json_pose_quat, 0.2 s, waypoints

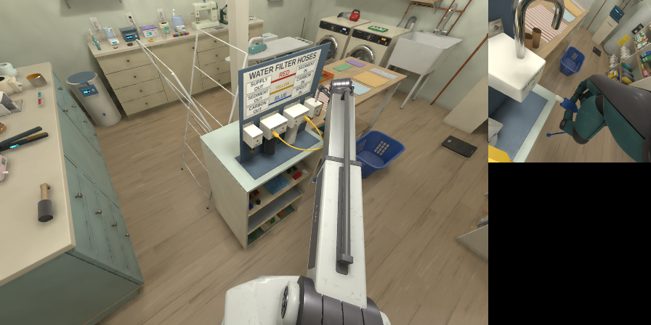R 834 -260 1091, -3 21 -98, 53 -83 -19, 0, tips 18 35 104, 19 60 103, 7 33 70, -8 29 64, -17 31 57. Base. Head 0 49. Camera 32 170 1682, 66 0 -75, 0 -100 0
{"arm": {"position": [0.834, -0.260, 1.091], "rotation": [0.105, -0.956, -0.275, -0.014], "gripper": 0.000, "thumb": [0.018, 0.035, 0.104], "index": [0.019, 0.060, 0.103], "middle": [0.007, 0.033, 0.070], "ring": [-0.008, 0.029, 0.064], "little": [-0.017, 0.031, 0.057]}, "base": [0.000, 0.000, 0.000], "head": [0.000, 0.849]}

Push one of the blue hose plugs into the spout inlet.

{"arm": {"position": [0.850, -0.250, 1.092], "rotation": [0.105, -0.948, -0.301, -0.003], "thumb": [0.019, 0.045, 0.099], "index": [0.021, 0.051, 0.097], "middle": [0.007, 0.033, 0.069], "ring": [-0.008, 0.029, 0.062]}, "head": [0.000, 0.847]}
